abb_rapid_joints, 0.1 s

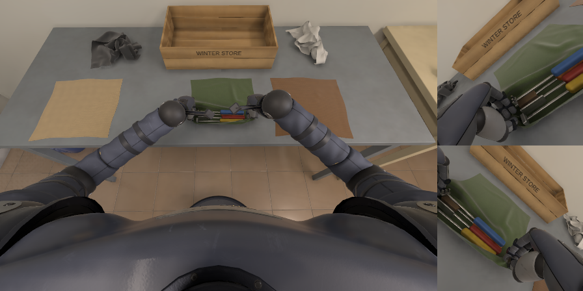R joints 25 32 -45 119 17 -87 48, 472 -120 48, -5 0 -100, 99 9 -5, 0, tips 15 52 119, 21 56 125, 3 57 125, -13 50 122, -27 52 110. L joints 24 30 -50 113 6 -78 54, 499 108 14, 7 -1 -100, -100 4 -7, 6, tips 15 -39 123, 21 -60 125, 4 -60 125, -13 -56 122, -28 -59 110. Torso joints 709. Base. Head 0 66. Camera 109 0 597, 41 0 -91, 0 -100 0
T_ROB_R: MoveAbsJ [25.1,31.6,-45.4,119.5,16.6,-87.3,47.5], vmax, fine, tool0;
T_ROB_R: g_MoveTo 0.0;
T_ROB_R: Set_thumb [14.8,52.4,118.7];
T_ROB_R: Set_index [20.7,55.6,124.8];
T_ROB_R: Set_middle [3.0,56.5,125.2];
T_ROB_R: Set_ring [-12.5,50.3,121.8];
T_ROB_R: Set_little [-27.2,52.3,109.5];
T_ROB_L: MoveAbsJ [24.2,29.9,-50.5,112.8,5.8,-77.8,53.6], vmax, fine, tool0;
T_ROB_L: g_MoveTo 6.0;
T_ROB_L: Set_thumb [15.3,-39.0,122.5];
T_ROB_L: Set_index [20.8,-59.8,124.9];
T_ROB_L: Set_middle [3.9,-60.1,124.8];
T_ROB_L: Set_ring [-12.6,-56.5,121.9];
T_ROB_L: Set_little [-27.8,-58.8,109.5];
Set_torso [709.5];
Set_base [0.0,0.0,0.0];
Set_head [0.1,65.9];

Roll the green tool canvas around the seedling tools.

T_ROB_R: Set_thumb [20.6,77.7,101.9];
T_ROB_R: Set_index [19.7,33.7,113.8];
T_ROB_R: Set_middle [4.9,44.2,119.5];
T_ROB_R: Set_ring [-12.5,50.7,121.8];
T_ROB_R: Set_little [-27.1,52.3,109.5];
T_ROB_L: MoveAbsJ [24.1,29.9,-50.5,112.7,5.7,-77.7,53.6], vmax, fine, tool0;
T_ROB_L: g_MoveTo 0.0;
T_ROB_L: Set_thumb [16.5,-49.0,119.4];
T_ROB_L: Set_index [20.8,-53.6,122.6];
T_ROB_L: Set_middle [3.9,-56.5,123.9];
T_ROB_L: Set_ring [-12.6,-55.5,121.9];
T_ROB_L: Set_little [-27.8,-57.8,109.5];
Set_base [-0.1,0.0,0.0];
